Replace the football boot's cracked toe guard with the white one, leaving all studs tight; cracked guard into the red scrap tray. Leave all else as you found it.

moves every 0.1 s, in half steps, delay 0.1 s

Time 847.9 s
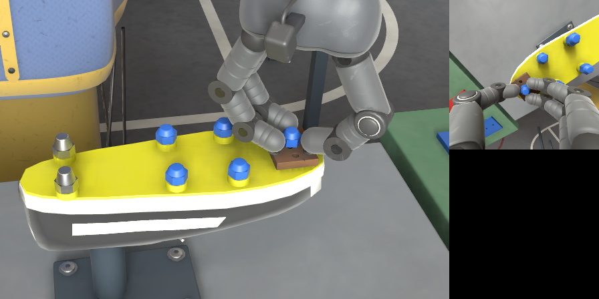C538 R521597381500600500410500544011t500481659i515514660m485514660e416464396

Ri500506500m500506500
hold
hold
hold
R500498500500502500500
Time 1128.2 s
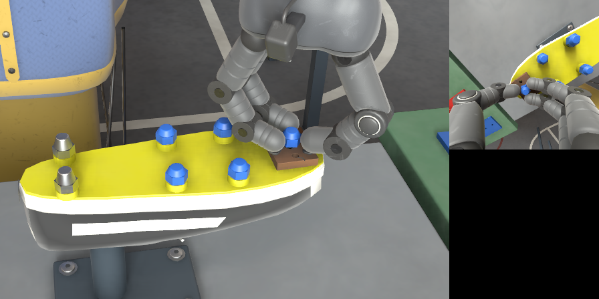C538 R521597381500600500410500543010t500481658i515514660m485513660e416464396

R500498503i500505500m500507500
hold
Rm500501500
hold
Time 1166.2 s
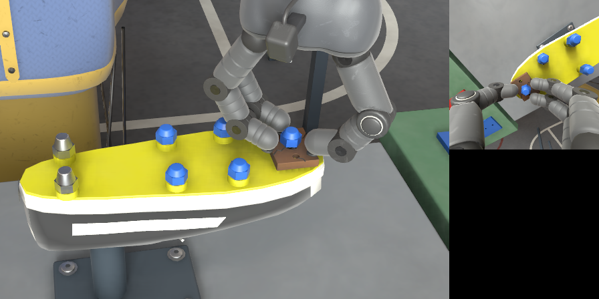C538 R521597381500600500410500543020t500478659i515520660m485521660e417463397

R499498502i500495500m500495500
R500498503500502500500t500505500m500495500
R500498503t500504500i500495500m500495500
Ri500495500m500495500
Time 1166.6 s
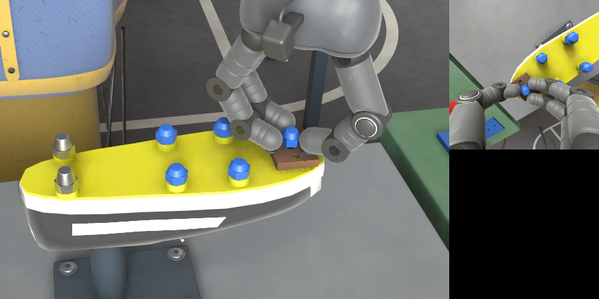C538 R521597381500600500411500546009t500484659i515515660m485516660e416464396

Rt500499500i500495500m500495500
Ri500495500m500495500
Ri500501500m500495500
R500498503500498500500t500501499i500500499m500499499
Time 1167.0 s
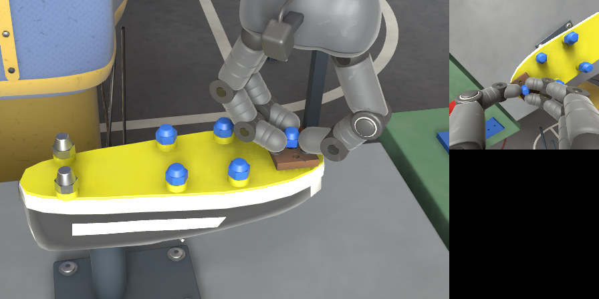C538 R520597381500600500411500546006t500483659i515511660m485511661e416464396

R502498501500496500500t500503499i500498499m500499499
R502498501500494500500t500505498i500496499m500498498
Rt500502499i500498499m500498499
R500498503500496500500t500499500i500500499m500499500
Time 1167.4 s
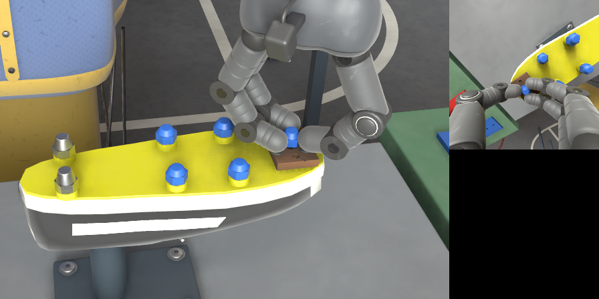C538 R521597381500600500410500543004t500485658i515511660m485511660e417463396

Rt500498500i500501500m500501500
Rt500496500i500503500m500502500
Rt500496500i500504500m500504500
Rt500495500i500505500m500505500
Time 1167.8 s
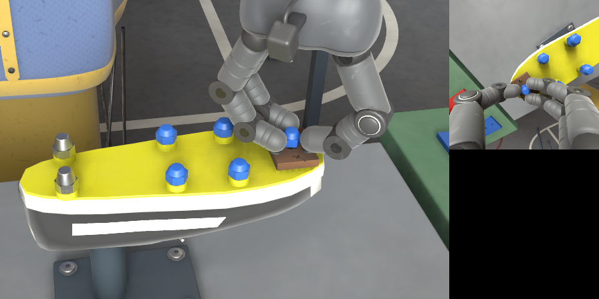C538 R521597381500600500409500542009t500482658i515513660m485513661e417463397

Ri500508500m500509500
R499498502i500505500m500506499
hold
Rm500501500
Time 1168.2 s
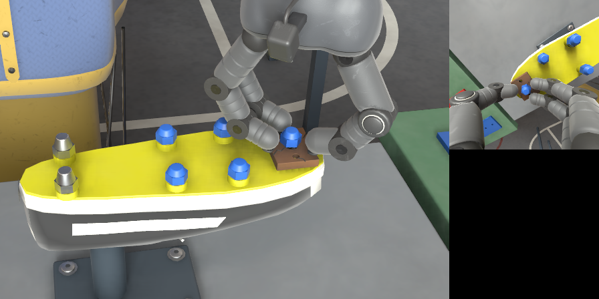C538 R521597381500600500409500542020t500478658i515520660m485520660e417463397

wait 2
R499498502500506500500
R499498502500510500500t500505500i500496500m500496500
R499500502i500495500m500495500
Rt500505500i500495500m500495500
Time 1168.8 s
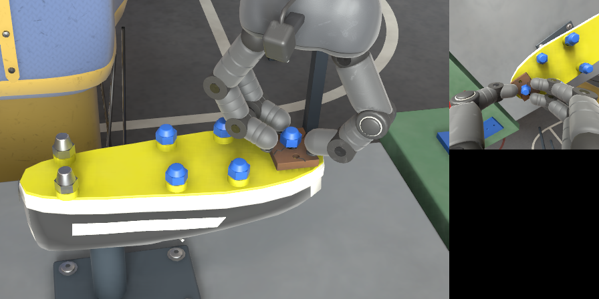C538 R521597381500600500411500546017t500480658i515519660m485519660e416464396

Rt500503500i500495500m500495500
Rt500503500i500495500m500495500
Rt500503500i500495500m500495500
Rt500498500i500495500m500495500
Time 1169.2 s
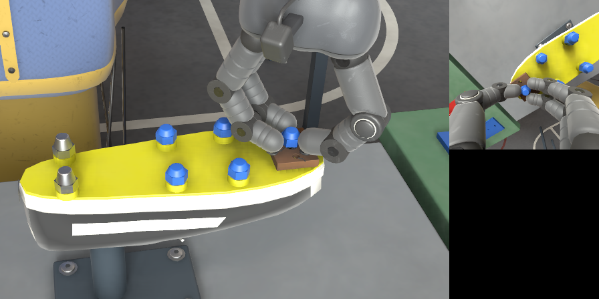C538 R521597381500600500411500546008t500484659i515514660m485514660e416464396

Ri500498500m500494500
Rt500500499m500499499
R502498501497496500500t500503499i500499499m500499498
R502498501499494502500t500506498i500497498m500498498
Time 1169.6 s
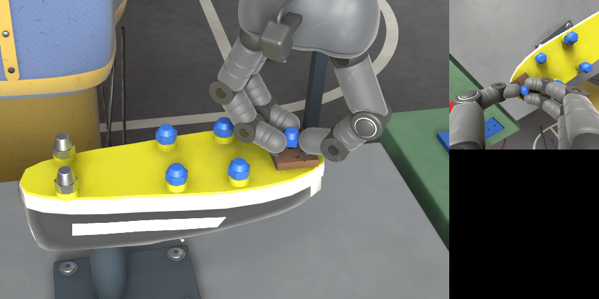C538 R520597381500600500411500546006t500482659i515511661m485511661e416464396

R500498503500494500500t500504499
Rt500500499i500499500m500499500
Rt500497500i500501500m500501500
Rt500496500i500503500m500502500
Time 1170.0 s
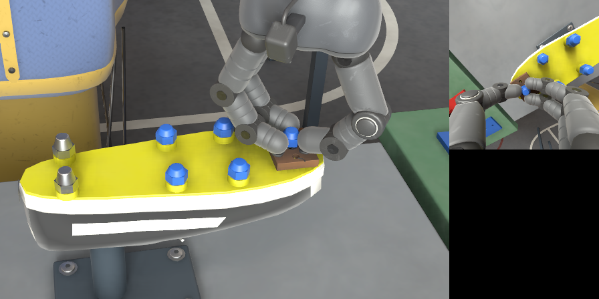C538 R521597381500600500410500543004t500484658i515511660m485512660e417463396

Rt500495500i500504500m500504500
Rt500495500i500505500m500505500
Rt500496500i500509500m500509500
Rt500499500i500507500m500506500
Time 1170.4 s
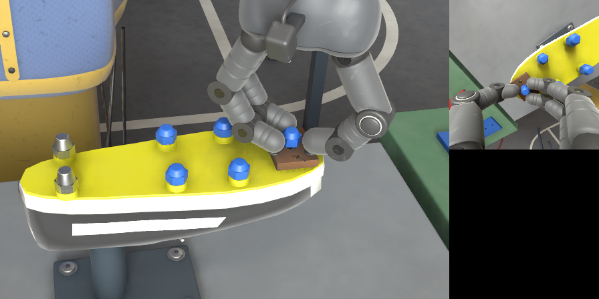C538 R521597381500600500410500543015t500478658i515515660m485516660e417463396

Ri500504500
hold
hold
R500498500500502500500
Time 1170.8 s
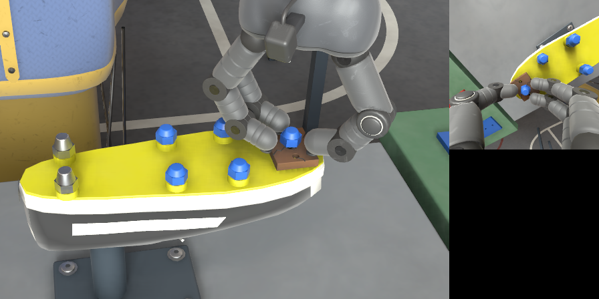C538 R520597381500600500410500543021t500478658i515521660m485521660e417463396

R500496500500506500500t500505501i500496500m500495500
R500496503500506500500t500506501i500495500
R500498503i500495500m500495500
Rt500504500i500495500m500495500
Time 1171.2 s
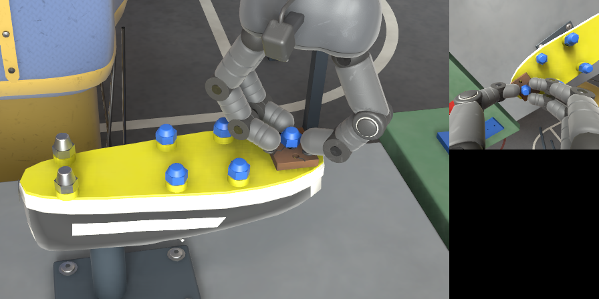C538 R521597380500600500411500546011t500483659i515516660m485516660e416464396

Rt500503500i500495500m500495500
Rt500504500i500495500m500494500
Rt500498499i500495499m500494499
Rt500498499i500499500m500494499
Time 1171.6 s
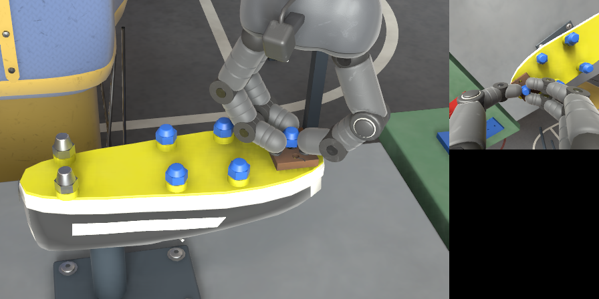C538 R521597380500600500411500546005t500485660i515511661m485512661e416464396

R499498502500498500500t500502498i500499499m500498498
R502498501500496500500t500506498i500498499m500498498
R502498501500496500500t500507497i500497498m500497497
R500498503500496500500t500504499i500498499m500498499
Rt500500499i500499500m500499500
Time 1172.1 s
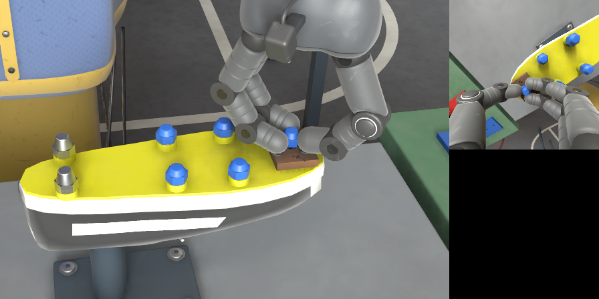C538 R521597381500600500410500544003t500486658i515511660m485512660e417464396

Rt500497500i500501500m500501500
R499498502t500496500i500502500m500502500
Rt500496500i500504500m500503500
Rt500495500i500505500m500505500
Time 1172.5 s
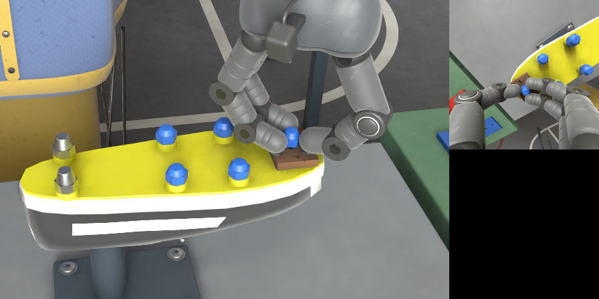C538 R521597381500600500410500543009t500482659i515513660m485514661e417464396

Rt500496500i500508500m500509500
Rm500508499
Rm500504499
hold
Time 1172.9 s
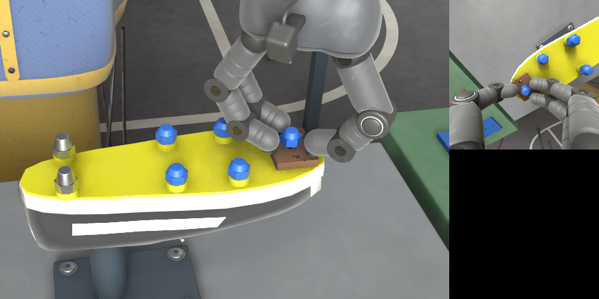C538 R521597380500600500410500543020t500478659i515520660m485521660e417464396

Rm500499500
hold
R500498503500502500500
R500498503500504500500t500505500i500496500m500496500
R500498503500504500500i500495500m500495500
Rt500505500i500495500m500495500
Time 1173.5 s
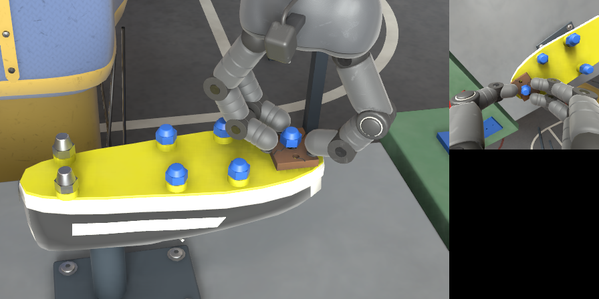C538 R521597381500600500410500544019t500479659i515520660m485520660e417464396

Rt500503500i500495500m500495500
Rt500503500i500495500m500495500
Rt500503500i500495500m500495500
Rt500501500i500495500m500495500
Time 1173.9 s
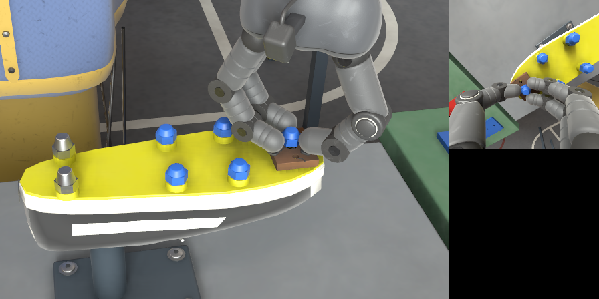C538 R521597381500600500411500545008t500484659i515514660m485514660e417464396

Rt500498500i500500499m500495500
Rt500500499i500499499m500498499
R499498502498498499500t500503499i500498499
R502498501498496499500t500505498i500496499m500498498
R502498501500496500500t500503499i500498499m500498499
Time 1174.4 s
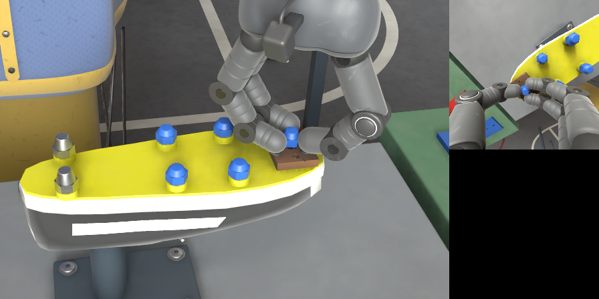C538 R521597381501600500410501544004t500485659i515511660m485511660e416464396

Rt500500499i500500499m500499500
R499498502t500498500i500501500m500501500
Rt500496500i500503500m500502500
Rt500495500i500504500m500504500
Rt500495500i500505500m500505500
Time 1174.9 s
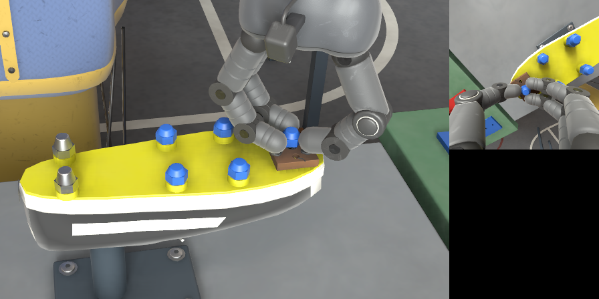C538 R521597381500600500410500543007t500483659i515512660m485512660e416464396

Rt500496500i500507500m500509500
Rt500498500
Rm500504500
hold
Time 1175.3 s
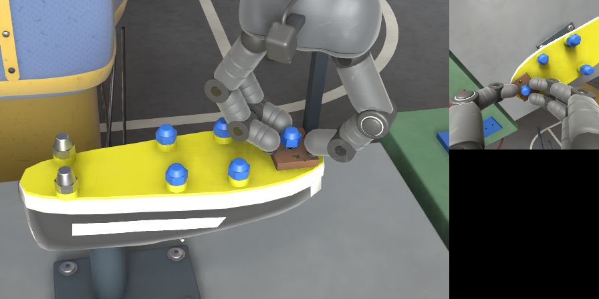C538 R521597380500600500410500543020t500478658i515520660m485521660e416464396

hold
R500496503500502500500m500499500
R500496503500506500500t500506500i500495500m500495500
hold
Ri500495500m500494500
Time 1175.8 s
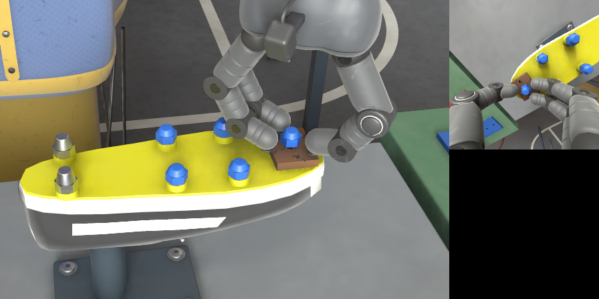C538 R521597381500600500411500545016t500480659i515519660m485519661e416464396

Rt500503500i500495500m500494500
Rt500503500i500495500m500494500
Rt500503500i500495500m500494500
Rt500499500i500494500m500494500
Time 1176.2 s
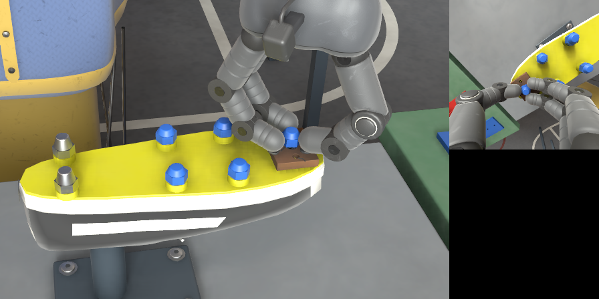C538 R521597381500600500411500545006t500484659i515513661m485513661e416464396

Rt500500499i500499499m500499499
Rt500502498i500499498m500498498
R500500503499498502500t500505497i500498497m500497497
R500498503499496502500i500497498
R500498503500496500500t500503499i500498499m500498499
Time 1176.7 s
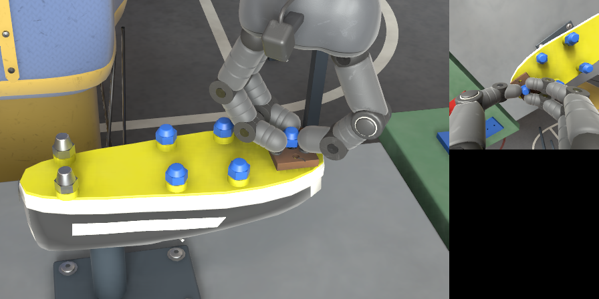C538 R521597381500600500411500545004t500485658i515511660m485511660e417464396

R499498502500496500500t500501500i500499500m500499500
Rt500498500i500501500m500501500
Rt500497500i500503500m500503500
Rt500496500i500504500m500504500
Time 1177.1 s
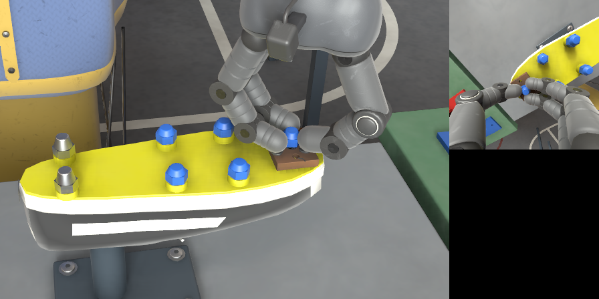C538 R521597381500600500409500543005t500484658i515512660m485511660e417463397

Rt500495500i500505500m500505500
Ri500507500m500509500
Rm500507500
Rm500504500
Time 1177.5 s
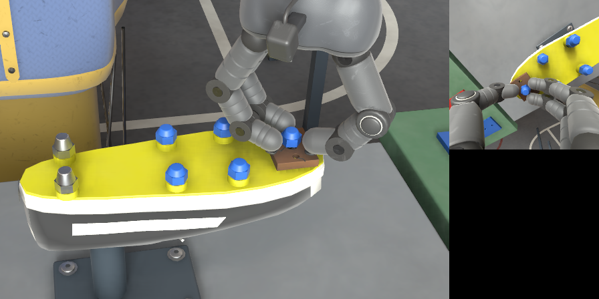C538 R520597381500600500410500543017t500479658i515518660m485519660e417464397

hold
hold
R500498503500504500500
R500498503500506500500t500505500i500496500m500495499
R500498503500506500500t500506500i500495500
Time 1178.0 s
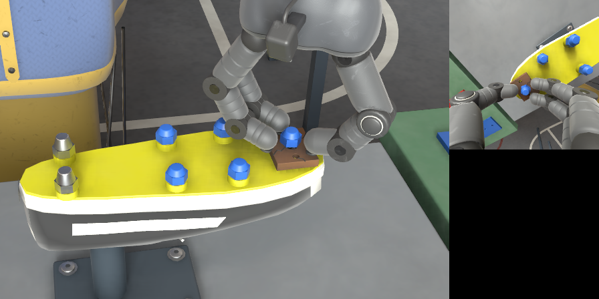C538 R521597381500600500410500544020t500478658i515521660m485521660e417464396

Rm500495500
Rt500503500i500495500m500495500
Rt500502500i500495500m500495500
Rt500498500i500495500m500495500
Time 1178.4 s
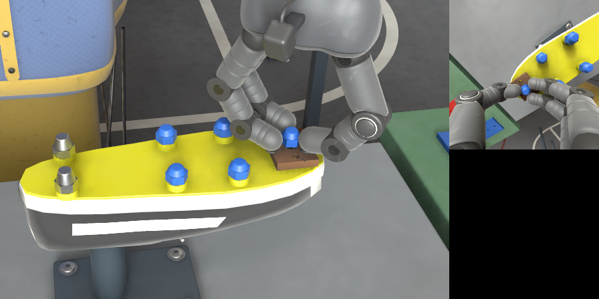C538 R521597381500600500411500546009t500484658i515515660m485515660e417464396

Rt500497500i500495500m500495500
Ri500501500m500495500
R502498501500498500500t500501500i500499499m500500499
R502498501500496500500t500503499i500498499m500499499
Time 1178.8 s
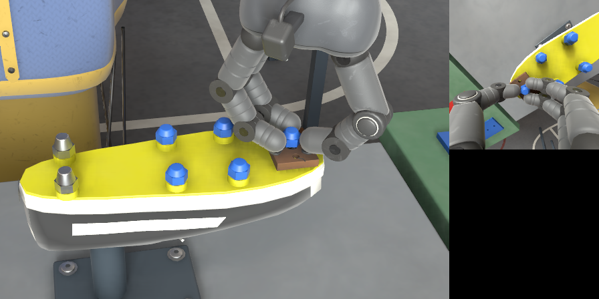C538 R520597381500600500411500546007t500481658i515512660m485510661e417464396

R502498501500496500500t500505498i500496498m500498498
R500498503498496499500t500505498i500496498m500497498
Rt500501499i500499499m500500499
R499496502500498500500t500496501i500505500m500506500
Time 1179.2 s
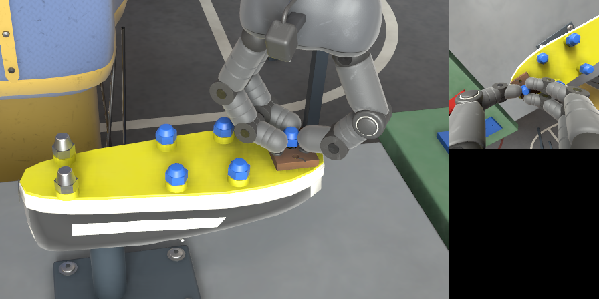C538 R521597381500600499410500543004t500485658i515511660m485511660e417464396

Rt500494501i500509500m500509500
Rt500494501i500509500m500509500
R500498503
Ri500502500
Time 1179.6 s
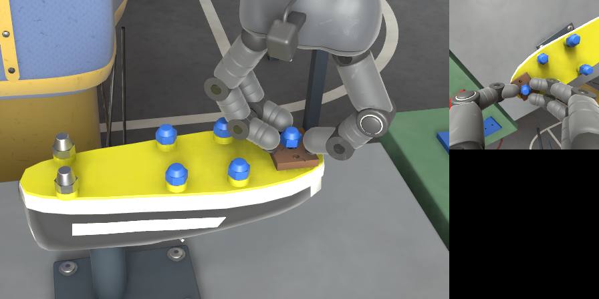C538 R521597381500600500410500543018t500479658i515520660m485519660e417464396

hold
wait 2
R499498502500504500500
R499500502500508500500t500506500i500496500m500496500
Ri500495500
